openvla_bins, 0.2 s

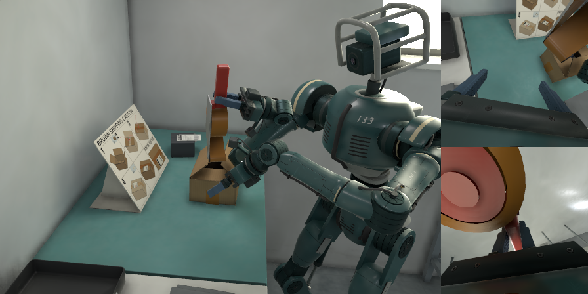R -6 -141 1139, -92 -17 -35, 17 61 -77, 22. L 10 109 1168, -61 46 65, 57 -32 76, 110. Base. Camera 816, 3 -91 -41

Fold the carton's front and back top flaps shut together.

128 128 128 128 128 128 1 128 128 128 128 128 128 255 103 103 113
